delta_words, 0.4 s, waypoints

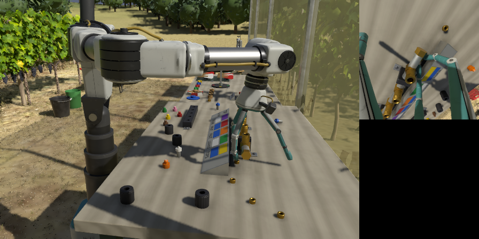R 175 358 753, -13 99 2, -98 -13 16, 105, tips 0 -136 178, 17 10 199, -17 10 199. Base. Camera 387, 0 31 95, 100 0 0

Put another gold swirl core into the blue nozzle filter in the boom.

R down 16 open 1t500499499i500500500m500500500
